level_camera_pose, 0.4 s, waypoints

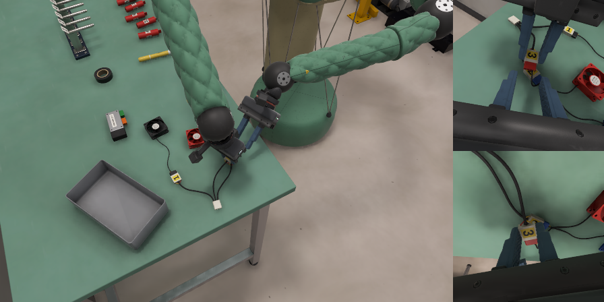R -15 822 517, 14 98 16, -77 1 63, 23. L 24 811 563, -50 61 -61, -77 0 63, 34. Camera 1720, -2 84 55, 100 3 0
R496705379514598516423501563023 L506703391450561439423500563034

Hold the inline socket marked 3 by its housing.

R496706379514598516423501563000 L505704390
